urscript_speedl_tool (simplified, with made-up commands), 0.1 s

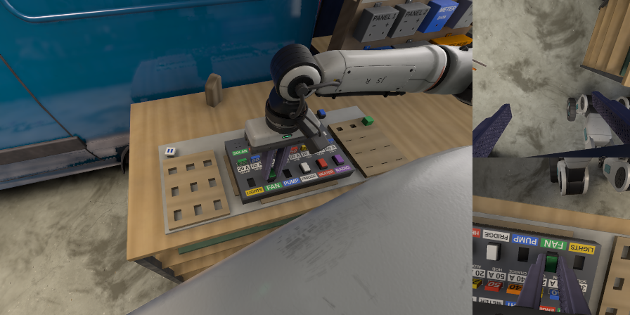R 84 430 276, 0 100 -1, -96 0 -27, 19. L -484 229 -14, 0 100 0, 77 0 64, 128. Base. Head -28 53. Camera 505, 0 80 59, 100 0 0

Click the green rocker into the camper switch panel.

right: speedl(in_tool([0.001, 0.001, 0.037, 0.00, 0.00, 0.00]), a=5)
right: rq_move(255)
left: speedl(in_tool([0.000, 0.000, 0.000, 0.00, 0.00, 0.00]), a=5)
left: rq_move(0)
set_base([0.000, 0.000, 0.00])
set_head([0.00, 0.00])
